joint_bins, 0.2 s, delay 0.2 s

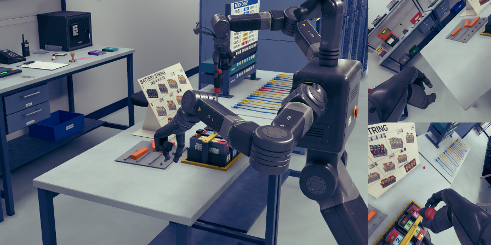R joints 130 40 -125 86 103 -95 119, 495 -296 308, -3 31 -95, 11 -94 -31, 26, tips 15 26 124, 24 67 126, 7 68 125, -10 41 57, -22 42 52. L joints 134 96 -127 128 75 -65 26, 366 371 201, 0 0 -100, -99 17 0, 6, tips 16 -32 124, 16 -62 126, 6 -43 74, -10 -40 66, -22 -39 59. Torso joints 374. Base. Camera -306 1658 792, 42 -85 -31, -90 -44 0

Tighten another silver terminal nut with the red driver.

123 122 126 113 150 118 194 31 128 128 128 128 128 128 128 128 128 128 128 128 128 128 128 128 128 128 128 128 128 128 16 128 128 128 128 128 128 128 128 128 128 128 128 128 128 128 128 128 128 128
